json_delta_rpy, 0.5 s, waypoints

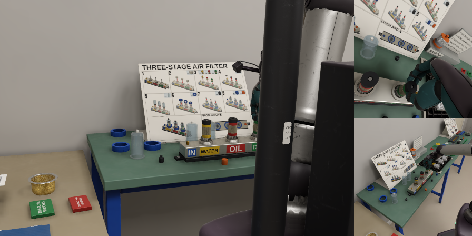R 511 -239 120, -1 1 -100, 90 -44 -2, 19, tips 13 30 124, 24 63 125, 7 64 125, -10 42 56, -22 41 51. Base. Camera -508 519 409, 88 -41 -23, -41 -91 2

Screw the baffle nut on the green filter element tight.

{"arm": {"position": {"x": 0.2, "y": -0.2, "z": 0.5}, "rotation": {"roll": -0.8, "pitch": -0.8, "yaw": -58.8}, "grip": 0.04, "thumb": {"thumb_x": 6.5, "thumb_y": 35.6, "thumb_z": -16.8}, "index": {"index_x": -2.6, "index_y": -16.1, "index_z": -6.0}, "middle": {"middle_x": -1.4, "middle_y": -19.1, "middle_z": -8.3}, "ring": {"ring_x": -0.2, "ring_y": 0.2, "ring_z": -0.1}, "little": {"little_x": 0.4, "little_y": 0.1, "little_z": -0.2}}, "base": {"forward": 0.0, "left": -0.2, "turn_left": 0.0}}
